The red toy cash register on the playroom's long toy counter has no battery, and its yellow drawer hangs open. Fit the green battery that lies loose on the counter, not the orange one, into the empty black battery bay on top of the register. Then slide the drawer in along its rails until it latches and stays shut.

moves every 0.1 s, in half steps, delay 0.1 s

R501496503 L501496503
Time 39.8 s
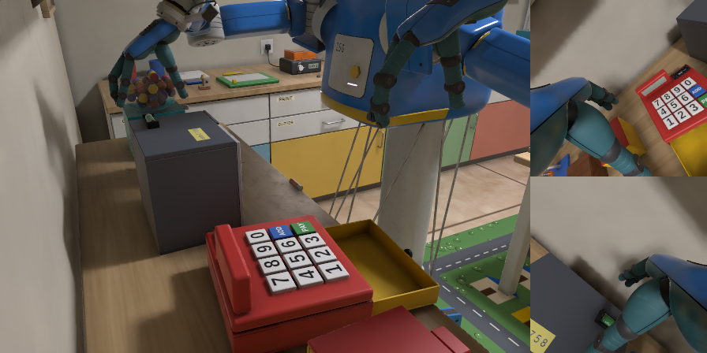C525 R444549441500600500409500459096t515488623i521606624m504606625e458525532 L543536368501600500592499540096t515512623i521394624m504394625e620546392

Rm500498500
Ri498500500m500481499
Ri496500500m500456485
Ri495500500m501445462
Rm502458456
Ri498500500m502482469
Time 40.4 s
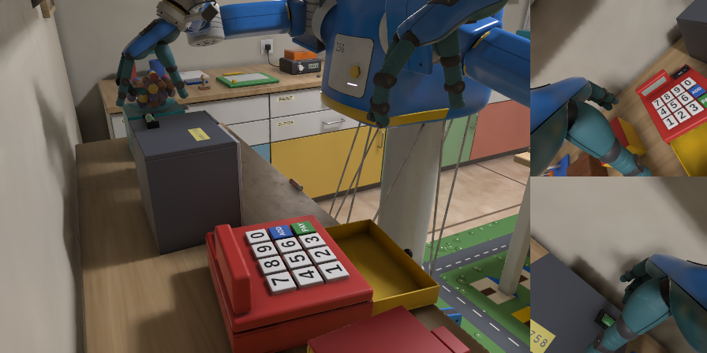C525 R444549441500600500409500459073t515488623i516605624m505548592e458525532 L543536368501600500592499540096t515512623i521394624m504394625e620546392

Rm501496487
Rm500499494
Rt500501500i499499500m500500495
R508500517498502499500t500511501i499489501
R518502539496506498500t500514501
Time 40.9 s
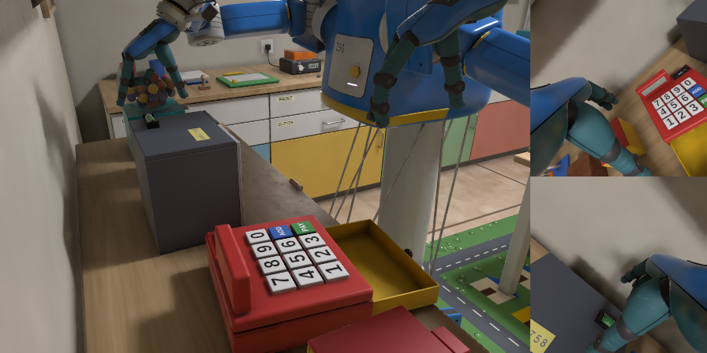C525 R445549442500600500408500460067t515491624i515601625m506544575e458525532 L543536368501600500592499540096t515512623i521394624m504394625e620546392

R529502568495510498500t500515501i500486501
R539502591492512499500t500513500i500487500e481506573
R546506610488516497500t499513500i500487500e479480602
R552514621489520495500t500513500i500488500e483452613
R557524619487522494500t500512500i500488500e491452610
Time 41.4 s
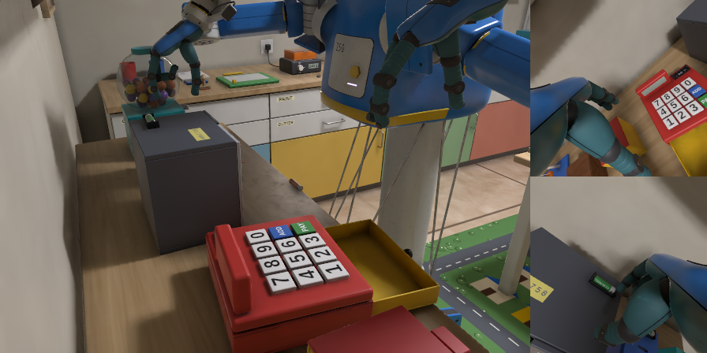C525 R454551464501600491404499471034t515513624i515580625m506544574e453523554 L543535368501600500592499540096t515512623i521394624m504394625e621545392

R560542612487524494500t500509500i500495500e499484596
R558558591485526494500t500502500i500495500
R556582572485528495500t500502500i500497500
R550600550484528497500
R549614533483528499500t501510498i501490498m500500498
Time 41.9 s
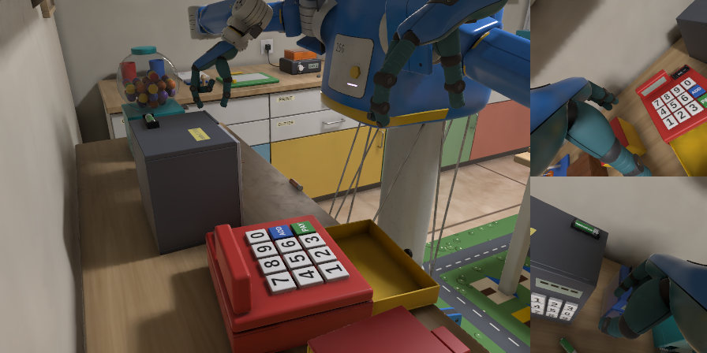C525 R467566484501598478400499492023t515520624i515573625m506544574e454526570 L543536368501600500592499540096t515512623i521394624m504394625e620546392

R545618518485526500500t500504499i500496499m500500499e515590491
R537614505487522499500t501509498i501491498m500500498e519586487
R528604497489516500500t499496501i499505501m500500501e522576486
R518588493493510501500e519562487
R512566492496506500500m500500502e516544488
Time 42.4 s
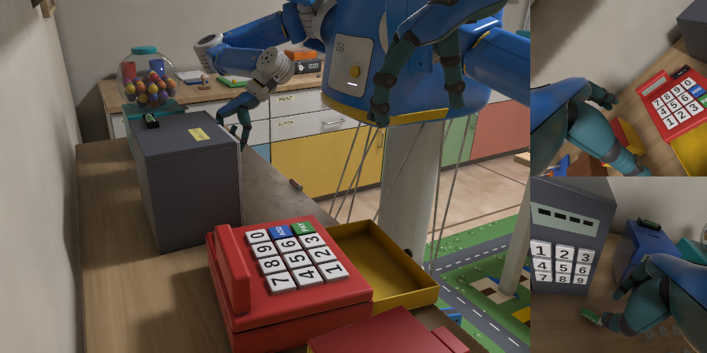C525 R476597486496594467401500512017t515525624i515569625m506544573e459551569 L543536368501600500592499540096t515512623i521394624m504394625e620546392

R506546492e511528490
R502526495t500499500
R501510498
hold
hold
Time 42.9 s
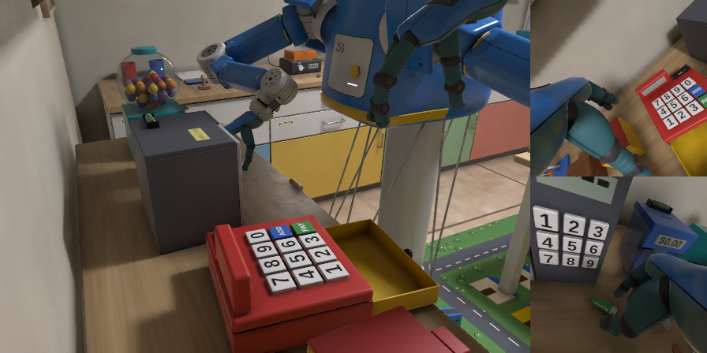C525 R477604484496594466401500513020t515522624i515571625m506544574e460555567 L543536368501600500592499540096t515512623i521394624m504394625e620546392

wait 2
R501496503
R500494504
R500494504499502502500
hold
R502498501500500500500
hold
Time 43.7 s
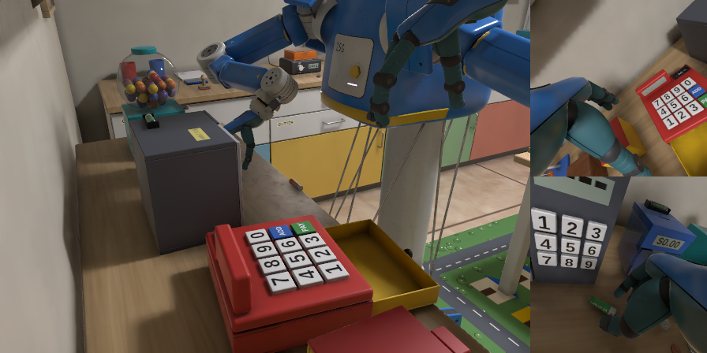C525 R477603484495594466401500514020t515522624i515571625m506544574e460555567 L543536368501600500592499540096t515512623i521394624m504394625e620546392

Rt500501500i500499500
R495506502t501503500i501497500
R487518501t501511498i501489498m500500498
R485526500t500504499i500496499m500500499
R486528496t501511498i501489498m500500498
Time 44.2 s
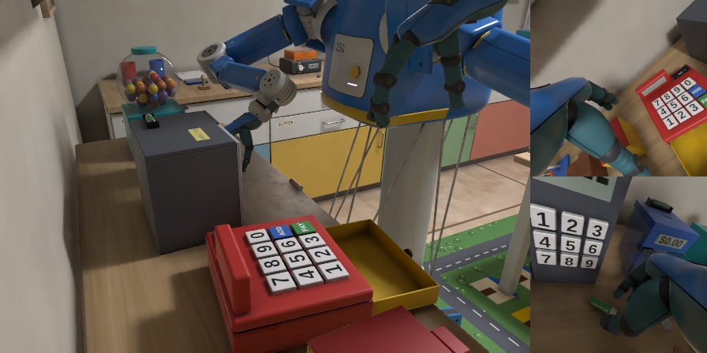C525 R475606484495594466401500513011t516528623i516565624m506544573e461556568 L543536368501600500592499540096t515512623i521394624m504394625e620546392

R492528494500502500500t500501500i500500501m500500501
R496524494t501506499i501494499m500500498e503508493
R500516496t499493502i499507502m500500502e501504492
R502510496i499506501
R501508498t499492502m500500502
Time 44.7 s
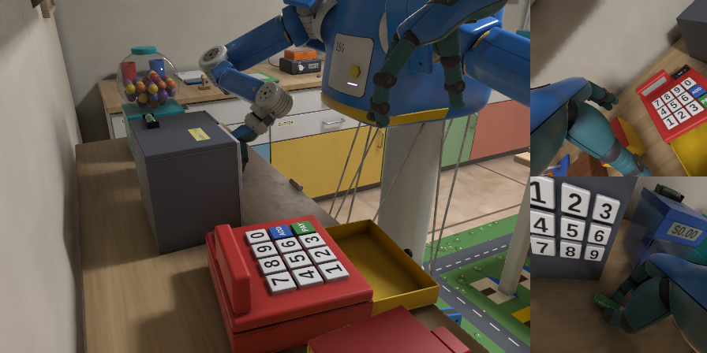C525 R473612482495594466401500514006t516532623i516563625m506543573e462558567 L543536368501600500592499540096t515512623i521394624m504394625e620546392

Rt499492502i499505501
Rt499490502i499505501
Rt499489502i499505501
Rt499489502i499506501
R504508502t499499501i499498500
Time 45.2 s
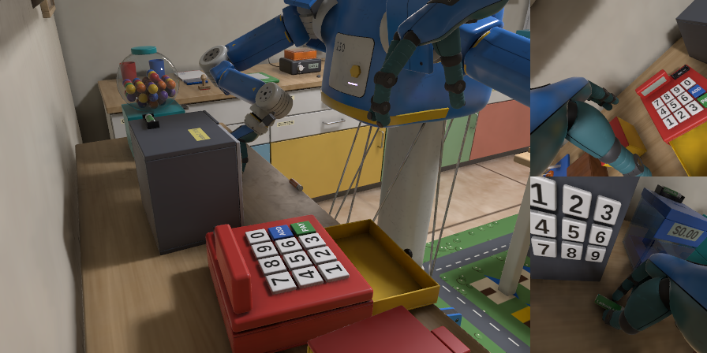C525 R473612482495594466401500514010t515530624i515566625m506544574e462558567 L543536368501600500592499540096t515512623i521394624m504394625e620546392

R504506502t500502501i500496500
R504504502
Rt500503500i501494500
R499504502500500500500t499504500i500495500
R499504502i500495500
Rt499504500i500494500
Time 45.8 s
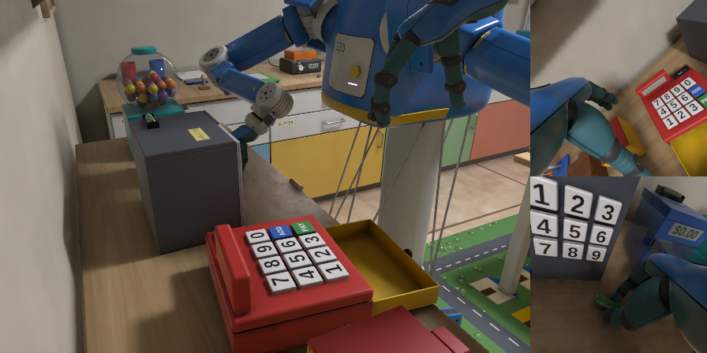C525 R474612482495594466401500514004t515533625i516560626m506544574e462558567 L543536368501600500592499540096t515512623i521394624m504394625e620546392

Rt500503499i501496499
Rt501509497i502491497m500500498
Rt501515494i502486494m500500497
Rt501517494i502486494m500500497
Ri502486495m500500497
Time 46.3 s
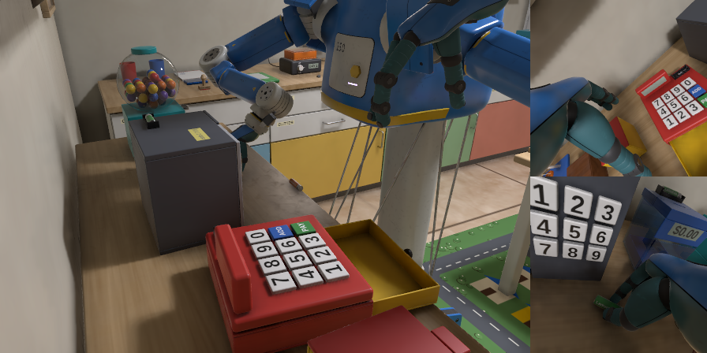C525 R474612482495594466401500514002t516534624i516557625m506544572e462558567 L543536368501600500592499540096t515512623i521394624m504394625e620546392

R499500502m500500497
R500484504m500500497
R504466506t501517495m500500497
R518450504499496502500t501514496i502488496m500500497e491482490
R537442495499494502500t501509498i501492497m500500497e491484472
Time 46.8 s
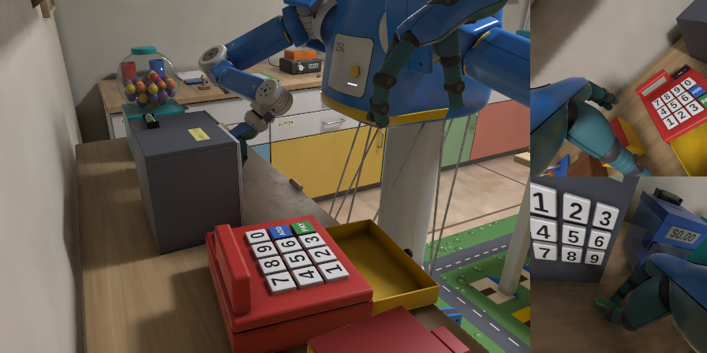C525 R474608482495594466401500514001t515535624i516558626m507544568e461556567 L543536368501600500592499540096t515512623i521394624m504394625e620546392

R561438476499492502500t501507498i501493498m500500497e496496439
R576438457501492503500m500500497e502506407
R584438439501490503500m500501498e503484374
R581440426501488503500e498434355
R575442413501488503500e506412352
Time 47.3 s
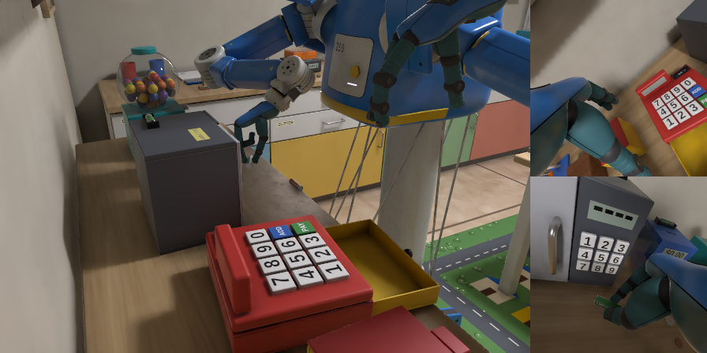C525 R491593472496594466400498506002t515535624i516558626m507545564e460551542 L543536368501600500592499540096t515512623i521394624m504394625e620546392

R568446405501488503500i501492497e523416364
R556450398499486502500t502510497i502490496e530402382
R544452395499486502500t502511497i502489496m500500499e538380394
R529456388498486504500t502513496i502488496e542400414
R516460385498486504500t502515495i502487495e545438432
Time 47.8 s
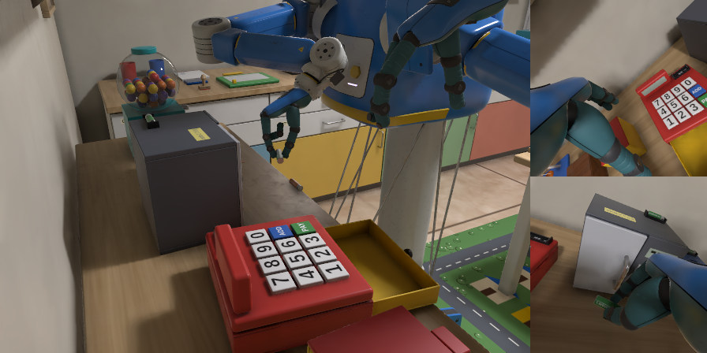C525 R506580446497594466400495495002t515535624i516558625m507545563e469525511 L543536368501600500592499540096t515512623i521394624m504394625e620545392

R498468381499486502500t502516494i502485494e540470450
R481474380497484501500e535482461
R462484383497484503500t502515495e527490468
R446494389497484503500e525496474
R431506400497486503500
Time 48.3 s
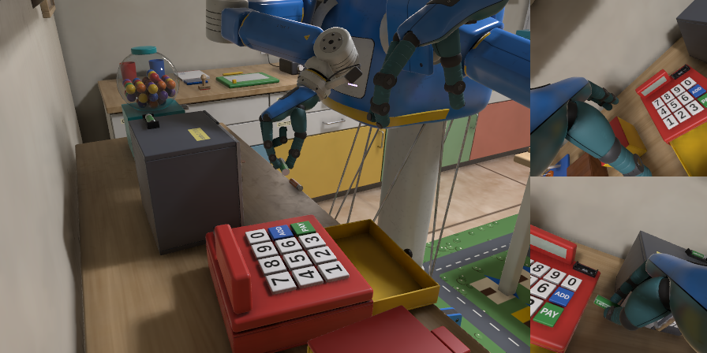C525 R502575415499594466402492482001t516535624i516558625m507545563e478519501 L543536368501600500592499540096t515512623i521394624m504394625e620545392

R420516413497486503500e520512480
R419526431497488503500e516500483
R426530450497490503500e515504487
R438532466497494503500
R455532482498496504500
